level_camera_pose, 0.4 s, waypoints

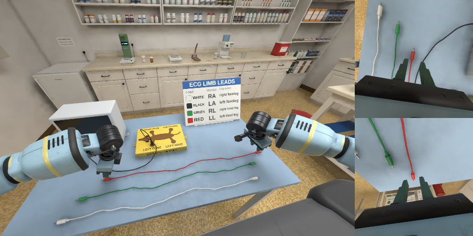R 408 501 385, 41 90 14, -30 -1 95, 30. L -302 499 253, -36 93 -6, -16 1 99, 30. Base. Camera 572, 0 63 78, 100 0 0
R602625346541590514470499595030 L424625313464593494484501599030 B500500500

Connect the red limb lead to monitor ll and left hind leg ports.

R606629347545588514471500596030 L424629312465593493481500598030
